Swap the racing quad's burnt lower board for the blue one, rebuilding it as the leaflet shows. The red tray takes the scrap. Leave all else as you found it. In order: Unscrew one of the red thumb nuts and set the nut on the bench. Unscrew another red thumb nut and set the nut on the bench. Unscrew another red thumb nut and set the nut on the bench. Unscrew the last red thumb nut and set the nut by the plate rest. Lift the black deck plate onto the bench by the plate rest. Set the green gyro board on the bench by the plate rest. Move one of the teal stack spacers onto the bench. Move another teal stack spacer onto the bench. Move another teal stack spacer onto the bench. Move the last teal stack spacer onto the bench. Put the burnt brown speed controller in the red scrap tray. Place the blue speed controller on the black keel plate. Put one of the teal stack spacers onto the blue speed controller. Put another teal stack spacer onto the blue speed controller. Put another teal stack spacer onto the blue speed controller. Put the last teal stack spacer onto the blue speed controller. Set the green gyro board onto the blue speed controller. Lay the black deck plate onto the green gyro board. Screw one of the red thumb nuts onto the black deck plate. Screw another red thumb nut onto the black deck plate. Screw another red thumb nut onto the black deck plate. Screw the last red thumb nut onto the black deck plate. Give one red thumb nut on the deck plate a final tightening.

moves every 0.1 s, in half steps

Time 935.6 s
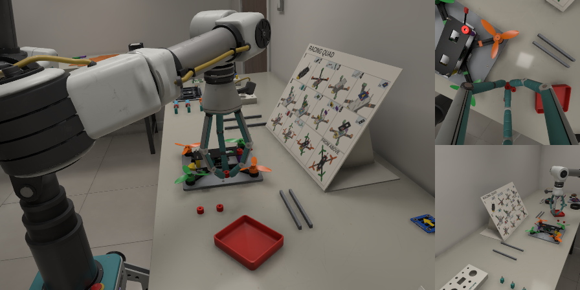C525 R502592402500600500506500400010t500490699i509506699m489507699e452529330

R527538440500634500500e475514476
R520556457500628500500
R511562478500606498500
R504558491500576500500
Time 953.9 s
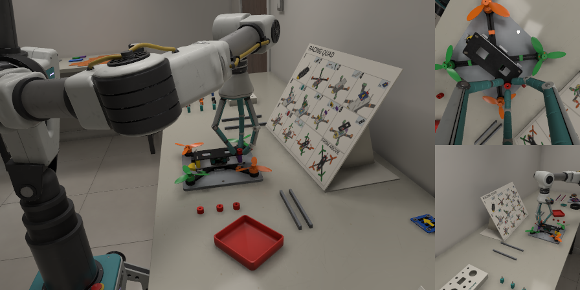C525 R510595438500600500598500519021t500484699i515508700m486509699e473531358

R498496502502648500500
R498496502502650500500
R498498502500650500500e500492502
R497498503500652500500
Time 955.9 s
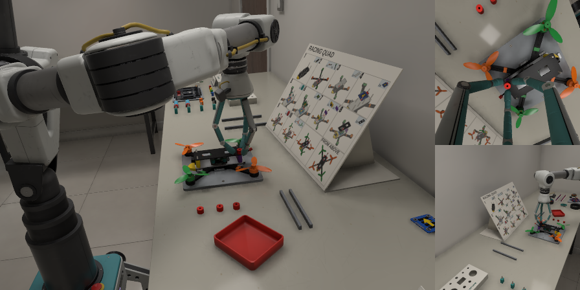C525 R510595438500600501455500589021t500483700i515509700m486509699e471524357

R498498502500626500500
R498498502500578500500
hold
hold
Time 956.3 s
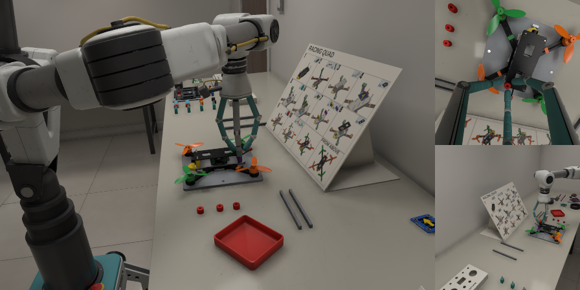C525 R510595438501600500509500600021t500483700i515509700m486509699e471522357

hold
hold
Rt500506500i495497500m504497501
hold
Rt500506500i495497500m504497500
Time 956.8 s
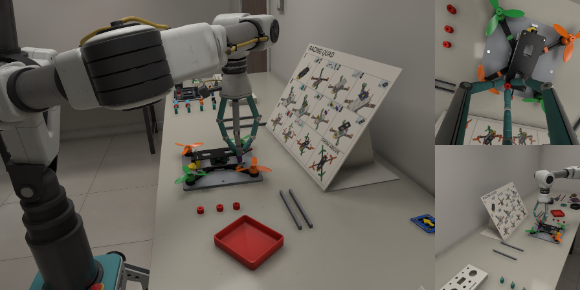C525 R510595438501600501510499600014t500487700i511506700m488507700e471522357

Rt500501499i495497499m506497499
Rt500504498i497498498m505497498
Rt500508497i492495496m509495496
Rt500511496i488493495m513493494
Rt500510497m512493495
R497496503500474500500
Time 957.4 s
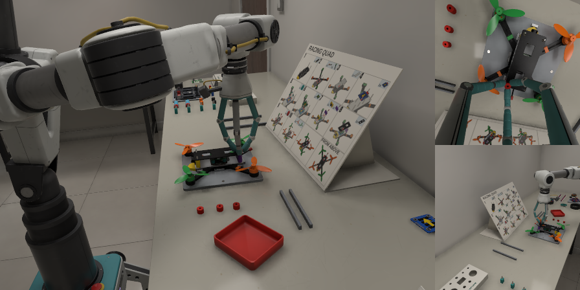C525 R510595438501600501509499600010t500489699i510506699m490506699e471522357

R497496503500426500500
R498496502498382500500
R498496502498358500500
R498496502498352498500m513495495e500510498
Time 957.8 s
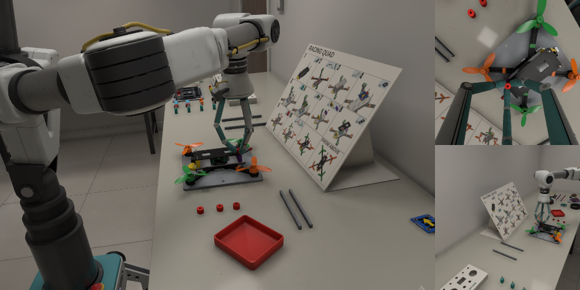C525 R510595438500600500446500584010t500489699i509506699m489505699e471524357

R498498502498350500500
R498496502498350498500
R498496502498348500500
R498498502500348500500i489491495m513496495
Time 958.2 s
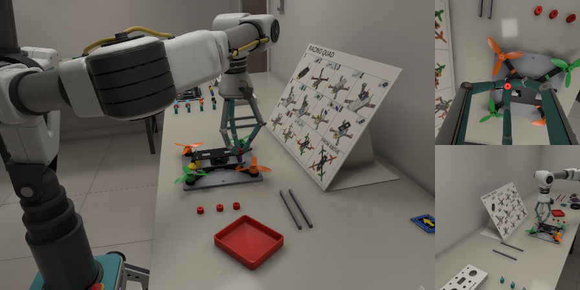C525 R510595438500600500401500512010t500489699i509506699m490505699e472525357

R498496502498348500500e501514496
R498496502498350498500
R498496502498350498500
R498496502500348500500e500508498
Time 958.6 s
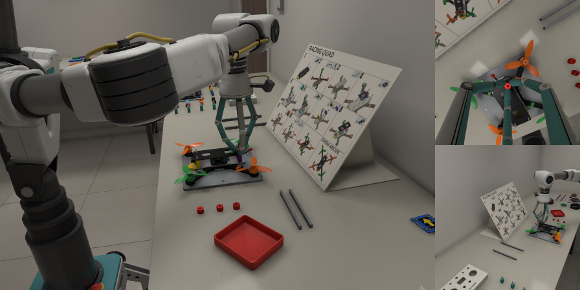C525 R510595438501600500428501431010t500489699i510506699m490506699e472527357

R498496502500348500500
R498496502498348500500
R498496502498350498500
R498498502498350498500
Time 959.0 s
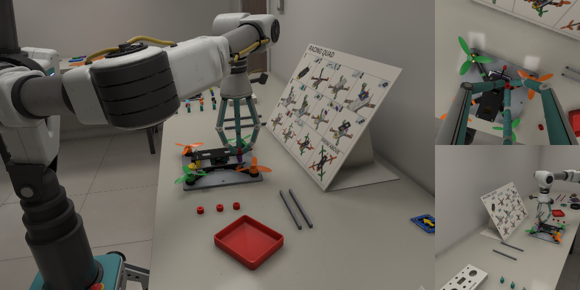C525 R510595438500600500509500400010t500489699i510505699m490506699e472528357

R498496502498348500500e499510496
R498496502498348500500
R498496502498348500500
R498498502500350500500e500504500
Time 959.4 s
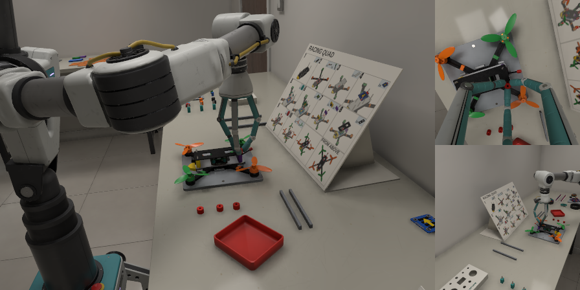C525 R510595438500600500583500444010t500489699i510505699m490506699e472530357

R498496502500348500500
R498496502498348500500
R498496502498348498500
R498498502498376500500
